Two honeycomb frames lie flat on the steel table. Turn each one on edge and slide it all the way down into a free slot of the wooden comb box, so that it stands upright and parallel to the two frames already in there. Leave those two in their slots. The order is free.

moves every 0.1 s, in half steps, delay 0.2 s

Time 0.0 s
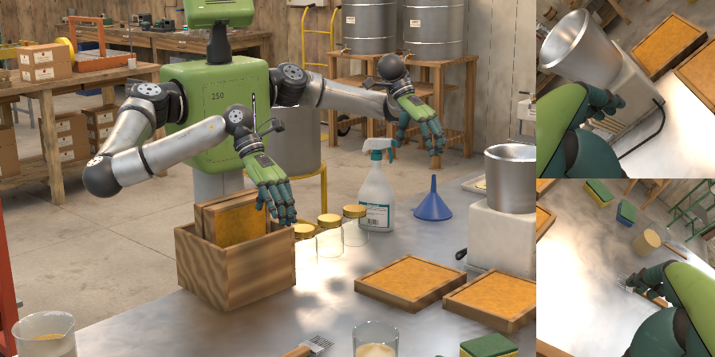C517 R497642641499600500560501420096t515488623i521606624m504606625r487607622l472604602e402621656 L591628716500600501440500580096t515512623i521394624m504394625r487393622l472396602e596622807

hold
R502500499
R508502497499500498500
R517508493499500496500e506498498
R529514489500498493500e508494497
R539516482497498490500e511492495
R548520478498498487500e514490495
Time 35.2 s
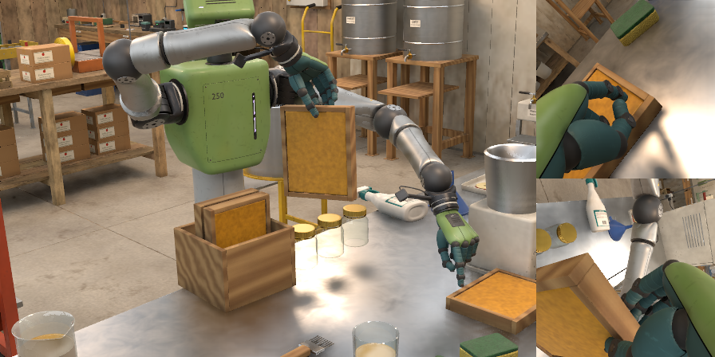C517 R522588659539590478539506592022t516525624i521560626m504562625r488561621l472557610e419557662 L598683640499600496469504595000t533422594i529390621m505460564r490462559l478463555e580618748

R423480530498462504500t497529490r500496499e460502502
R422490529497462502500e457504501
R423496526497462502500e456510500 L500500500
R421498524498462501500e460514499
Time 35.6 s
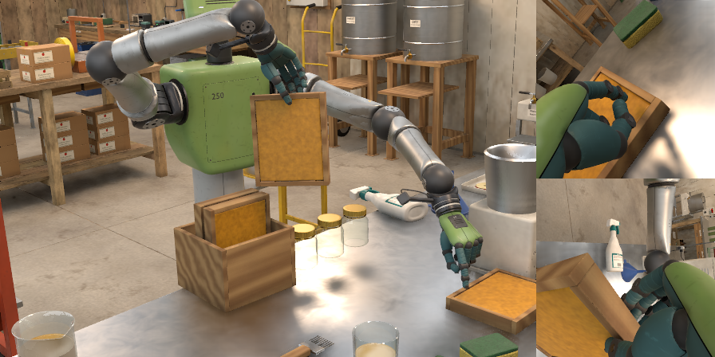C517 R506582666543590488511508599022t516525624i521560626m504562625r488561622l472557610e409558662 L600683639502600495470505595000t533422594i529390621m505460564r490462559l478463555e579618746

R423498526500462503500e461514501
R423500526498462504500e462514502
R424500525497462502500e462514502
R423502523497462502500e463514504
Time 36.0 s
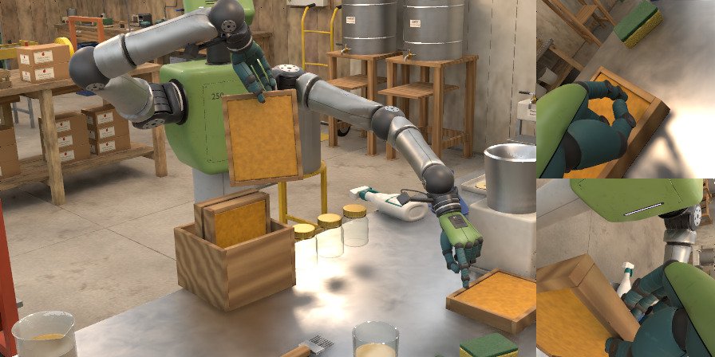C517 R490582672544590498484510598022t516525624i521560626m504562625r488562622l472557610e400560662 L600683638502600495470506595000t533422594i529390621m505460564r490462559l478463555e579618746

R425504522498464504500e463516504
R426508521500464503500e463516504
R427512518498464501500
R430512516497466502500
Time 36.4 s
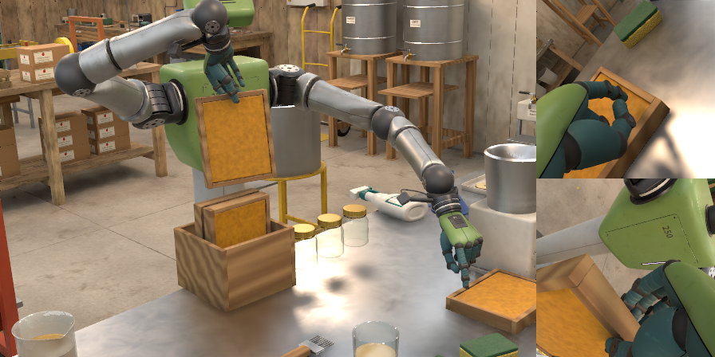C517 R473584678543590508458512590022t516525624i521560626m504562625r488562622l472557610e391564663 L600683638502600495470506595000t533422594i529390621m505460564r490462559l478463555e579618746

R439510511497472502500
R454508508500480503500
R472504505500486503500
R490500503
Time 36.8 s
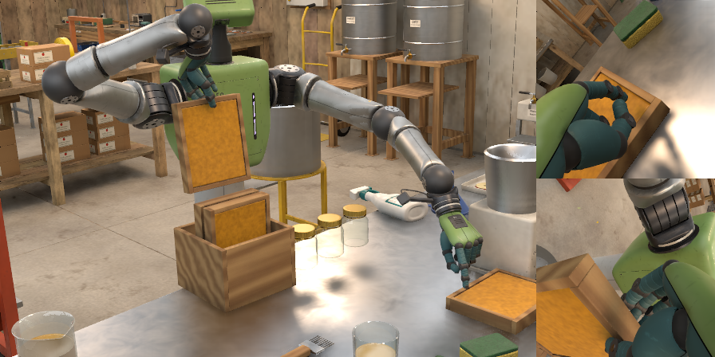C517 R459587681539591516439513578022t516525624i521560626m504562625r488561622l472557610e383568664 L600683638502600495470506595000t533422594i529390621m505460564r490462559l478463555e579618746

hold
Rt496529490r501495498
R500496500499500498500
R504502502500500500500
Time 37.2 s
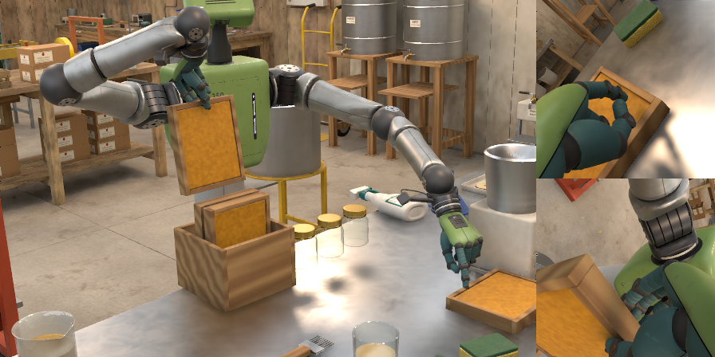C517 R457587682538591518435512575022t516525624i521560626m504562625r488561622l472557610e382569664 L600683638502600495470505595000t533422594i529390621m505460564r490462559l478463555e579618746

R515514504502498503500
R518534502503498505500
R515552497502500503500
R507562493504500502500e498522494
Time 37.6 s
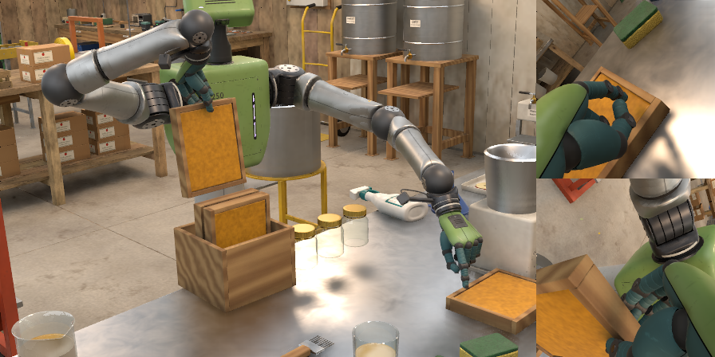C517 R459590683536591519434510575022t515525624i521560625m504562625r488562622l472557610e383569663 L600683638502600495470506595000t533422594i529390621m505460564r490462559l478463555e579618746

R505566489504500502500e497522495
R506566491504500502500e500524493
R507566490504500502500e501526492
R507564490502500503500e504526492
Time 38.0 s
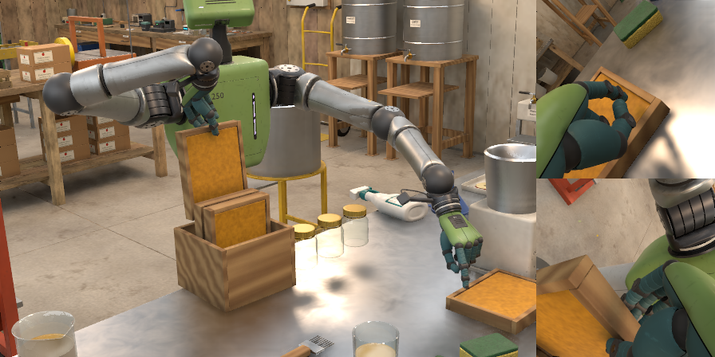C517 R461605681534591522434506575022t515525624i521560625m504562625r488562622l472557610e384574661 L600683638502600495470506595000t533422594i529390621m505460564r490462559l478463555e579618746

R507564490502500503500e506526491
R506564491504500502500e507524493
R504562492504500502500e507522493
R504556495e505522494
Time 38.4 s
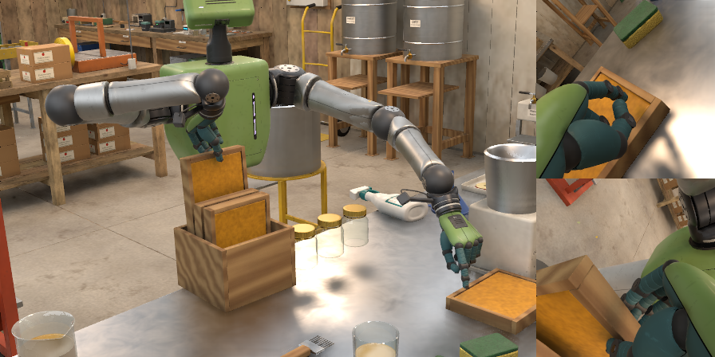C517 R462620679531592525434502575022t515525624i521560625m504562625r488562622l472557610e385580659 L600683638502600495470506595000t533422594i529390621m505460564r490462559l478463555e579618746

R502554499e502520496
R498550501e496518498
R495544503496500498500t499529490m501490496r500495499e493516500
R495538503e493514500
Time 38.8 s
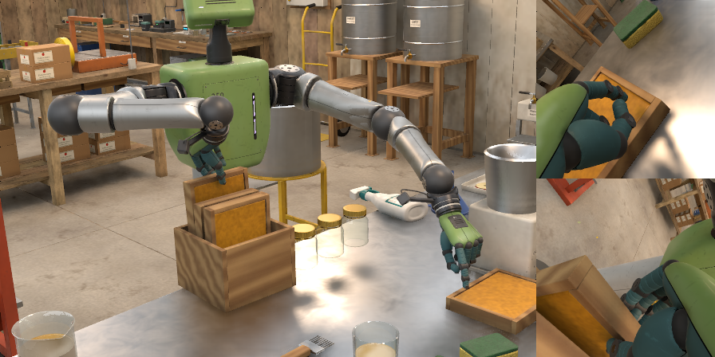C517 R463633678531592526434500575022t514525624i521560625m504562625r488562622l472557610e386585658 L600683638502600495470505595000t533422594i529390621m505460564r490462559l478463555e579618746

R498526501e497510500
R500518500e500506500
R500514500e500504500
R498510501r500494498e500504500
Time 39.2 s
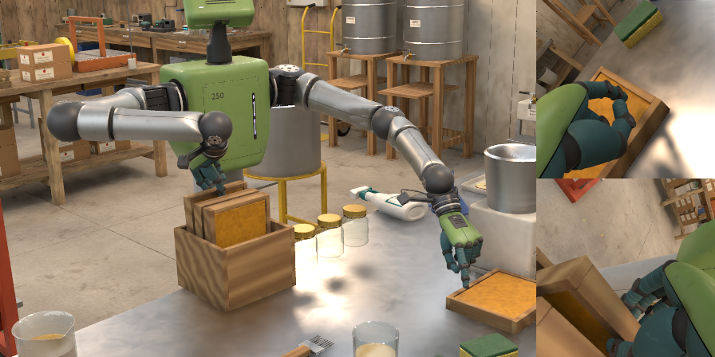C517 R462642679531592525434502575022t515525624i521560625m504562626r488562622l472557610e385589658 L600683638502600495470506595000t533422594i529390621m505460564r490462559l478463555e579618746

Re500502500
hold
hold
R500506500t499515496i499491497m500495498r501497499
R501504502t501500500i500499500m500499500r501500500
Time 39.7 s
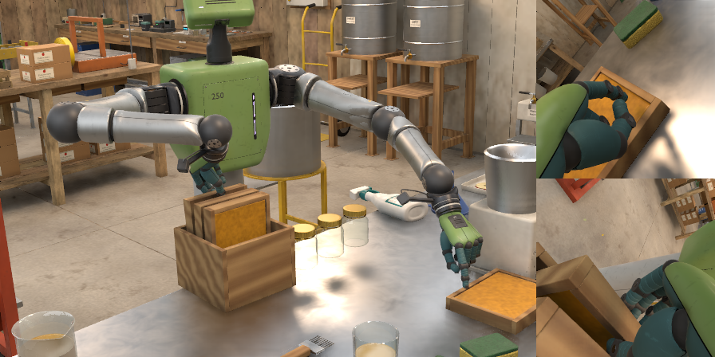C517 R462643679531592525434502575022t514524624i521560625m504562626r487562622l472557610e385589658 L600683639502600495470506595000t533422594i529390621m505460564r490462559l478463555e579618746

R500504503t500499500i500501500m500501500r500501500l500501500
R500502503t500499500i501502500m500502500r500502500l500502500
Rt500499500i500503500m500503500r499503500l500503500
R498498501t500498500i500503500m500503500r500503500l500504500
R497498502t500495500i500509500m500507500r500508500l501508500
R497494502t500496500l500513500
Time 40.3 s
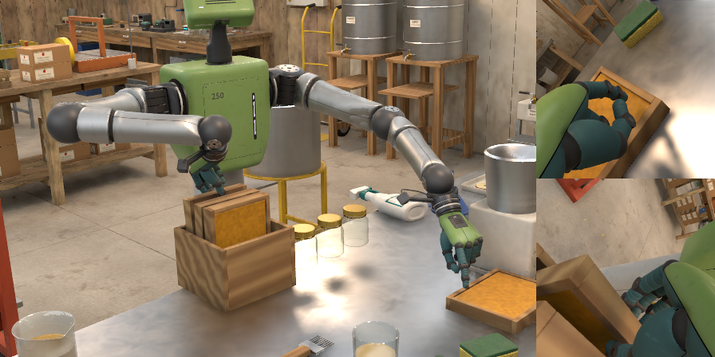C517 R462644679531592525434502575026t515522624i521562626m504564626r487564622l472559610e385590658 L600683639502600495470506595000t533422594i529390621m505460564r490462559l478463555e579618746

R498480501t501498500i500505500
R501462502t501500500r500501499
R497450507t501502500
R491446511t500504500
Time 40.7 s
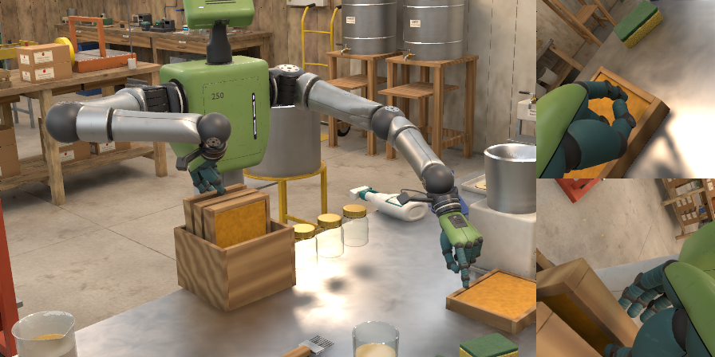C517 R462642680531592525434502575038t515518624i521571626m504571626r487572622l472571610e384589658 L600683638502600495470506595000t533422594i529390621m505460564r490462559l478463555e579618746

R486456518t500504500
R485468520
R489482513
hold
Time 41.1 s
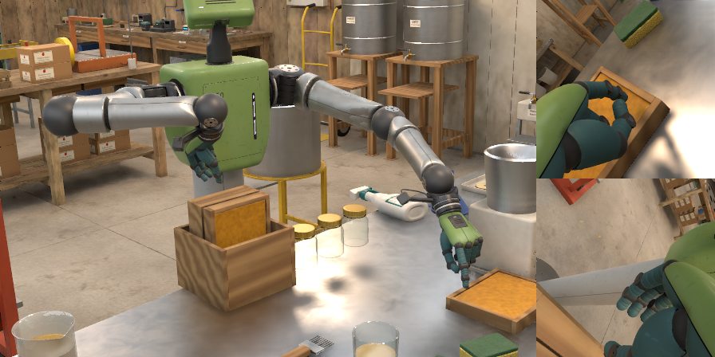C517 R460631682531592525434502575035t515521624i521571626m504571626r487571621l472573610e382586659 L600683639502600495470506595000t533422594i529390621m505460564r490462559l478463555e579618746

R500500500
hold
hold
hold
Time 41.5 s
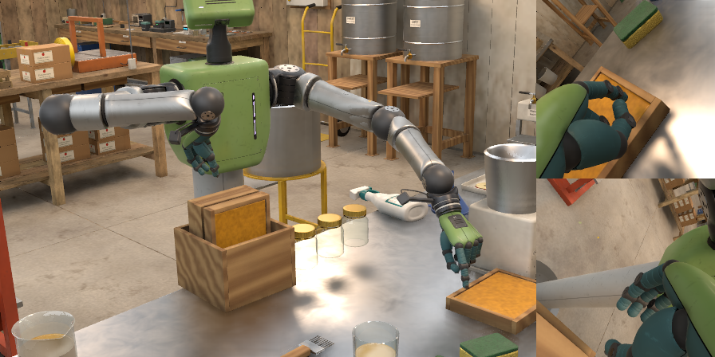C517 R459629684531592525434502575034t515522624i521571626m504571626r487571621l472573610e381585660 L600683638502600495470506595000t533422594i529390621m505460564r490462559l478463555e579618746

hold
R499502498
hold
hold
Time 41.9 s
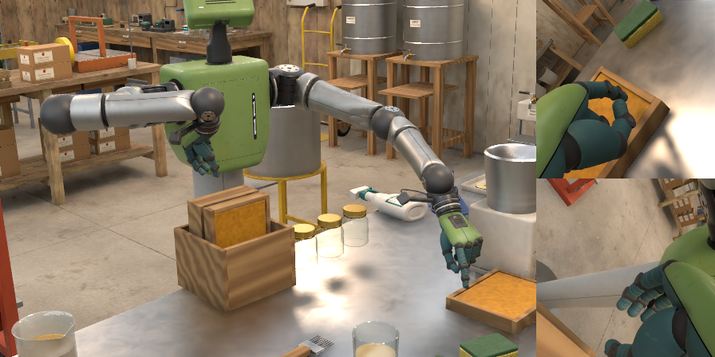C517 R459629684531592525434502575034t515522624i521571626m504571626r487571621l472573610e381585660 L600683639502600495470506595000t533422594i529390621m505460564r490462559l478463555e579618746

hold
R507498493503506500500t500495500i500506500m500505500r500505500l500506500e503494500 L494514502
R512498486504512502500t500489500i500511500m500511500r500511500l501509500 L490528503
R518498480504516502500t500488500i500512500m500512500r500512500l501510500 L492530503
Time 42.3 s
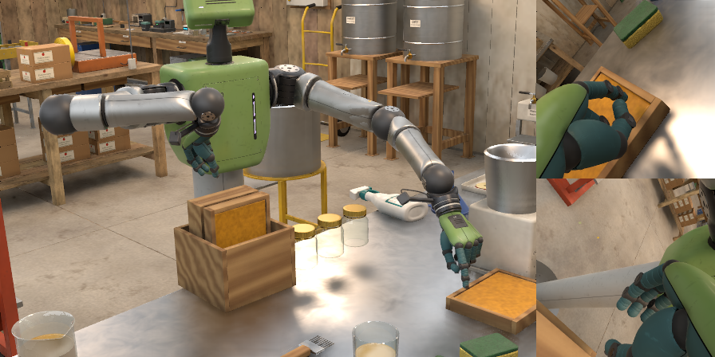C517 R459629683531592525434502575034t515522624i521571626m504571626r487572621l472573610e381585660 L600683639502600495470506595000t533422594i529390621m505460564r490462559l478463555e579618746

R521498478506518501500t500491500 L497522502
R523498477507520503500l500505499 L500518500
R525498473507522503500 L499516498
R527496469508524501500i500501500 L493514500
